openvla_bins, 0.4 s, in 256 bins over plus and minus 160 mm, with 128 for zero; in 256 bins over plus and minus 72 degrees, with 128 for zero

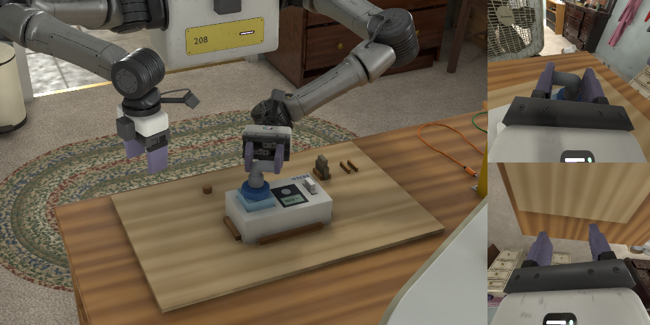R -184 -10 1334, 1 85 53, 65 40 -64, 63. L 37 -1 1366, -13 52 -84, -99 -6 12, 46. Base. Camera 883, 0 -85 -53

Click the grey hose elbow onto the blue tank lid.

128 128 128 128 128 128 170 128 131 130 128 128 128 98 128 128 128
